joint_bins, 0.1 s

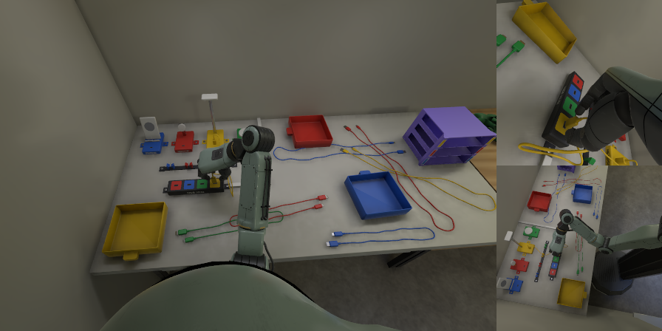R joints 22 20 109 48 -111 -74, 585 -47 67, 25 2 -97, 28 95 9, 17, tips 20 30 150, 21 79 150, 8 53 89, -13 48 79. Torso joints 546. Base. Head -17 51. Camera 102 -22 720, 60 -18 -78, -29 -96 0

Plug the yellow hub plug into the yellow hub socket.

126 130 128 126 125 127 33 128 128 128 128 128 128 128 128 128 128 128 128 128 128 128 128 128 128
